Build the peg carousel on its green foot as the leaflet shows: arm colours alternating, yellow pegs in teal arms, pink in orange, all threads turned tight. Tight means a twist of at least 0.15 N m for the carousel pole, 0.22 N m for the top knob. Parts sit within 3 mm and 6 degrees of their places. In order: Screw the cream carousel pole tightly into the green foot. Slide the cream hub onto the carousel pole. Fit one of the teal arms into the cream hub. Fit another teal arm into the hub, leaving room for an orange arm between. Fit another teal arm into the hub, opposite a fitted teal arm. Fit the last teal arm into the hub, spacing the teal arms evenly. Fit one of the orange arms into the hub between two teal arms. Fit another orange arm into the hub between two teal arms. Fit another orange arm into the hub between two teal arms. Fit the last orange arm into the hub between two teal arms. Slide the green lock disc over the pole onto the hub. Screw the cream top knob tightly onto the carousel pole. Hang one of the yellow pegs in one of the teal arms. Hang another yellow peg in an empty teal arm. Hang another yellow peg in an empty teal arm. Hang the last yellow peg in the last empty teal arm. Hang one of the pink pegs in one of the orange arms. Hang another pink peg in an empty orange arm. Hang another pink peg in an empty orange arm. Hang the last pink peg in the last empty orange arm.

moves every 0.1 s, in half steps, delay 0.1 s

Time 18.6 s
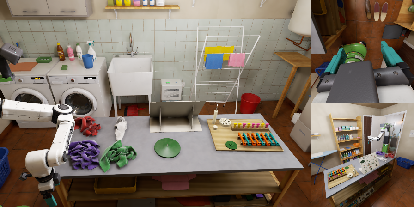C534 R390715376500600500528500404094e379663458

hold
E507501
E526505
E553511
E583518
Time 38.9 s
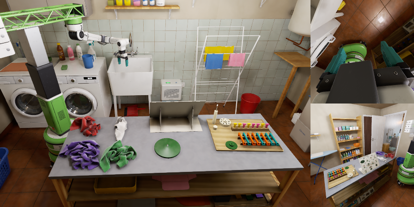C534 R413715749500600500584500445094e355663804

B540487460
B540487460
B540487460
B540487460
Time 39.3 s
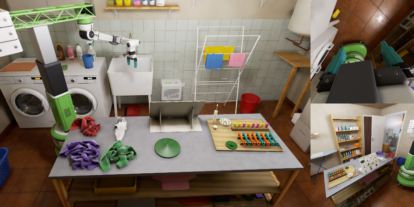C534 R438715741500600500576500435094e388663803

B540487459
B540487460
B539487460
B539488460
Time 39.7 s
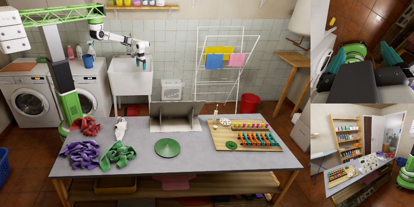C534 R465715729500600500566500425094e420663798

B539488461
B538488462
B537488463
B537488463
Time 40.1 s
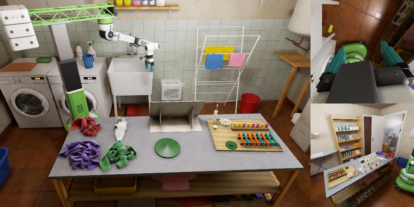C534 R487715716500600500557500417094e451663790

B536489464
B535489465
B533489466
B532490468
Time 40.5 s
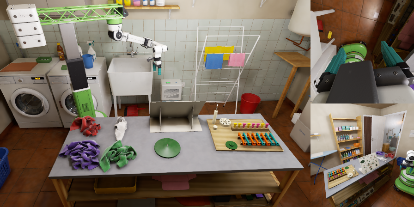C534 R506715701500600500547500412094e478663779

B531490469
B530491470
B528491472
B526492473
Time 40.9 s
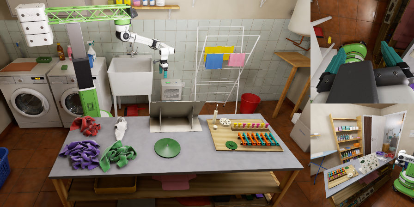C534 R520715686500600500538500407094e501663766

B525493475
B524493477
B522493478
B520493480
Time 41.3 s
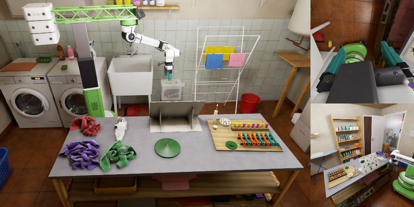C534 R530715675500600500531500405094e518663755

B518495482
B516496484
B514496486
B512496488
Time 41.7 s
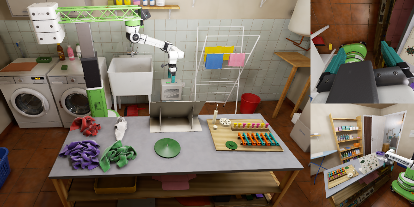C534 R538715664500600500525500403094e530663746

B510497490
B507498492
B505498494
B504499497
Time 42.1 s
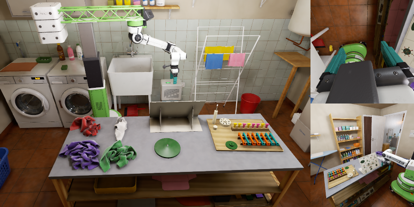C534 R542715658500600500522500402094e536663741

hold
hold
hold
hold
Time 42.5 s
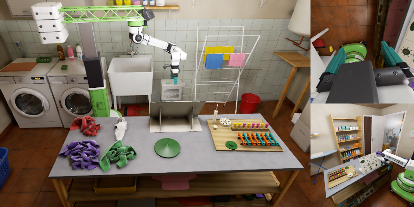C534 R543715657500600500521500402094e537663740

hold
hold
R493488512500500500460
R487474525500500500460
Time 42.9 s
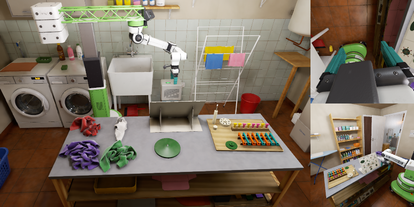C534 R543715658500600500521500402094e537663740

R482456542500500500460
R476444556e494454554
R468432568500500500460e492430569
R465426575500500500462e483432573
